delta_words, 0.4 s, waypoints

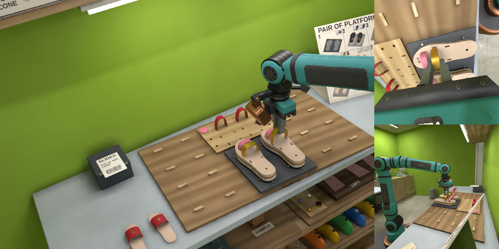R 194 811 1051, 0 100 0, 43 0 -90, 17. Camera 1746, -8 58 81, 99 13 0

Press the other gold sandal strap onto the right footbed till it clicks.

R down 13 close 17
